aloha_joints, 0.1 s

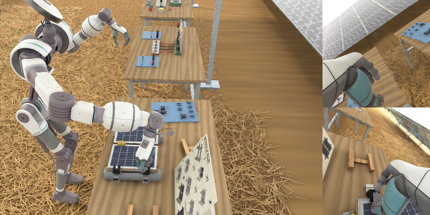R joints 106 58 -100 70 66 -102 134, 723 -653 118, 2 0 -100, -51 -86 -1, 0, tips 23 44 134, 28 71 136, 9 55 80. L joints 4 56 49 133 69 -96 14, 445 524 290, 0 1 -100, -100 0 0, 40, tips 21 -28 153, 33 -89 155, 9 -88 155. Torso joints 505. Base. Camera 808 -1739 1232, -1 83 -56, 100 3 2
[0.061, 0.975, 0.851, 2.316, 1.204, -1.683, 0.250, 0.34, 0.021, -0.028, 0.153, 0.033, -0.089, 0.155, 0.009, -0.088, 0.155, 1.852, 1.013, -1.749, 1.229, 1.153, -1.779, 2.333, 0.00, 0.023, 0.044, 0.134, 0.028, 0.071, 0.136, 0.009, 0.055, 0.080, 0.505, 0.000, 0.000, 0.000]

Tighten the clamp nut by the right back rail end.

[0.061, 0.973, 0.854, 2.315, 1.206, -1.684, 0.247, 0.33, 0.021, -0.028, 0.153, 0.033, -0.089, 0.155, 0.009, -0.088, 0.155, 1.829, 0.966, -1.714, 1.136, 1.219, -1.866, 2.467, 0.00, 0.028, 0.067, 0.119, 0.032, 0.047, 0.121, 0.009, 0.055, 0.080, 0.504, 0.000, 0.000, 0.000]
